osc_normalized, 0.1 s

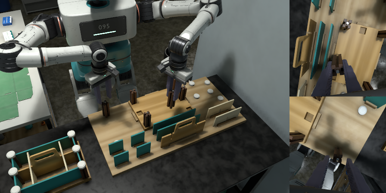R 324 -66 144, 0 0 -100, 40 -92 0, 44. L 448 212 192, 0 -1 -100, -90 -44 0, 25. Base. Camera 1124 -184 986, -64 25 -72, 34 94 2

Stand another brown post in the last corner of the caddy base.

[0.000, 0.000, 0.000, 0.000, 0.000, 0.000, 0.31, -0.017, 0.125, -0.059, 0.001, -0.006, -0.098, 1.00, 0.000, 0.000, 0.000]
